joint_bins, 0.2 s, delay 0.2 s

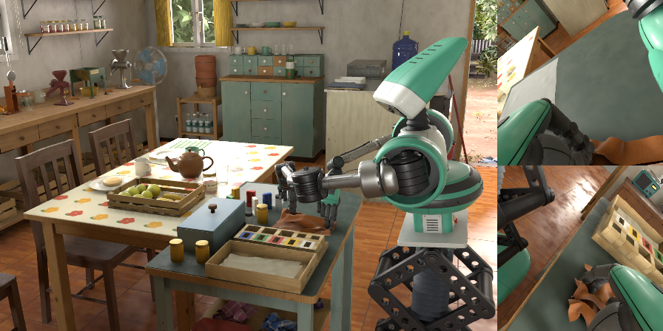R joints 61 77 -78 121 103 -51 -62, 345 -186 814, 1 0 -100, -5 100 0, 74, tips 15 7 124, 24 101 123, 6 92 124, -10 40 66, -22 39 60. L joints 82 -2 -91 60 89 -46 -18, 508 -201 837, -1 0 -100, -24 97 0, 0, tips 15 -40 124, 24 -47 125, 6 -49 126, -10 -43 56, -22 -42 51. Torso joints 241. Base. Camera -78 1595 1594, 38 -88 -29, -92 -39 -2

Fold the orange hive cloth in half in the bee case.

128 129 128 127 130 128 125 233 128 126 128 128 124 130 128 131 128 128 128 128 128 128 128 128 128 128 128 128 128 128 0 128 128 128 128 128 128 128 128 128 128 128 128 128 128 128 128 128 128 128
